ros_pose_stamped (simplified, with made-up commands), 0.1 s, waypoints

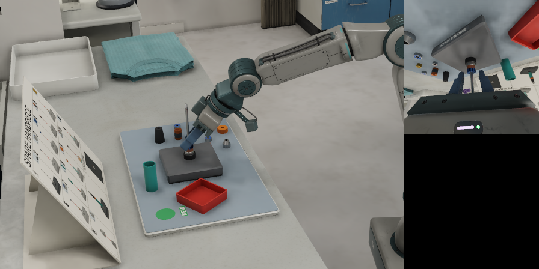R 633 -66 84, 62 -15 -77, 24 97 1, 35. Base. Camera 529 1363 852, 4 -88 -47, -100 -2 -5
pose: {position: {x: 0.6335, y: -0.0656, z: 0.0843}, orientation: {x: 0.114, y: 0.934, z: -0.037, w: 0.336}}
gripper: {position: 0.0349}
base: {forward: 0.0000, left: 0.0000, turn_left: 0.000}

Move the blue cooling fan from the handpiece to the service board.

pose: {position: {x: 0.6332, y: -0.0659, z: 0.0851}, orientation: {x: 0.115, y: 0.933, z: -0.038, w: 0.339}}
gripper: {position: 0.0000}
base: {forward: 0.0010, left: 0.0000, turn_left: 0.000}
